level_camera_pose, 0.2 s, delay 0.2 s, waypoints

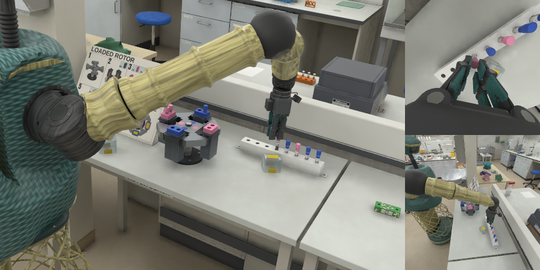R 317 773 1525, 0 100 0, 17 0 -98, 15. Base. Camera 881, 3 46 89, 100 -7 0
R579693631500600500517500402015 B500500500

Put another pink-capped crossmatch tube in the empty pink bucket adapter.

R572676629500600500528500404010 B500500501
